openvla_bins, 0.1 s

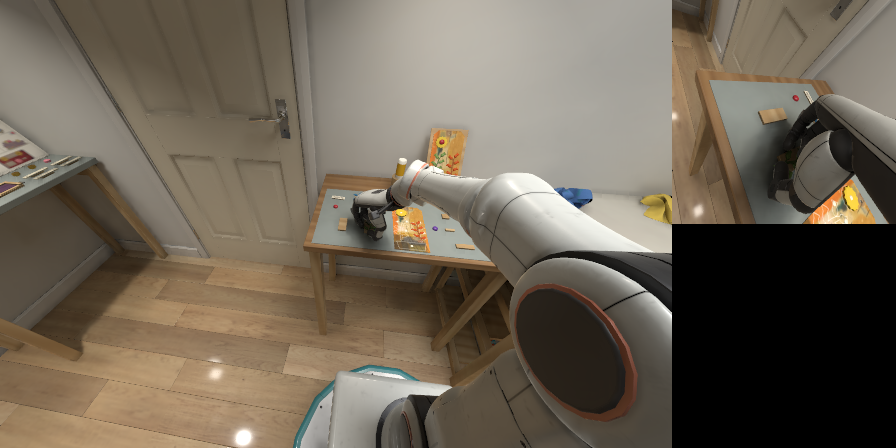R 101 25 751, 0 72 69, -53 -59 62, 10, tips 25 43 154, 25 88 156, 9 61 96, -14 57 86, -30 57 78. Base. Camera 536, 0 -73 -69

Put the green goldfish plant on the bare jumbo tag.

128 125 125 128 128 128 12 128 128 128 128 128 128 128 129 127 127 128 128 128 128 127 128 128 128
